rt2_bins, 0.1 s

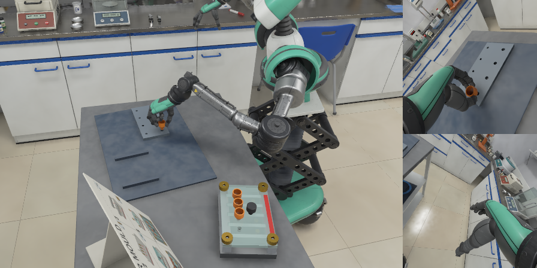R 390 -308 206, 0 0 -100, 100 0 0, 96, tips 15 -12 123, 21 106 124, 4 106 125, -13 107 122, -28 104 102. L 553 294 57, 1 -1 -100, -99 13 -1, 20, tips 15 -28 124, 24 -63 125, 7 -64 125, -10 -41 59, -19 -35 58. Base. Camera 398 1369 844, 0 -79 -61, -100 -2 3

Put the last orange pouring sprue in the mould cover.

0 128 128 128 128 128 128 0 128 128 128 128 128 128 128 128 128 128 128 128 128 128 128 123 137 136 129 129 130 243 128 128 128 128 128 128 128 128 128 128 128 128 128 128 128 128 128 128
